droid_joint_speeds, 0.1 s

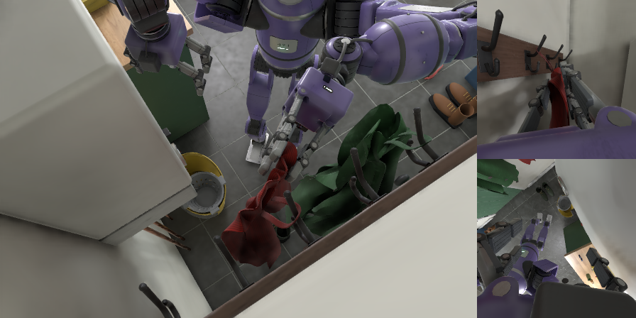R joints 165 69 -118 81 -40 111 -141, 407 -198 1550, 0 0 -100, 0 -100 0, 128. L joints 145 76 -95 111 30 -47 -74, 604 72 1714, 93 -26 25, -31 -93 21, 26. Torso joints 539. Camera 784 69 2281, -29 -11 -95, -22 97 -5

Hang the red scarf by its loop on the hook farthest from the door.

[-0.03, -0.01, 0.00, -0.02, -0.01, -0.01, -0.02, 0.00, 0.30, -0.11, -0.10, -0.14, 0.32, 0.09, -0.55, 1.00, 0.002]
